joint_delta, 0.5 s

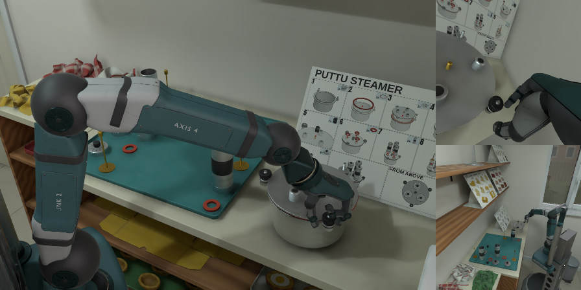R joints 20 3 109 30 0, 546 -164 136, 0 0 -100, 94 -34 1, 19, tips 16 23 124, 15 70 125, 7 43 74. Torso joints 474. Base. Camera 60 -690 781, 35 75 -56, 90 -43 -2

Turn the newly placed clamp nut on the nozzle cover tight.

R500524472507499501t501500500i500501500m500500500 B500500500
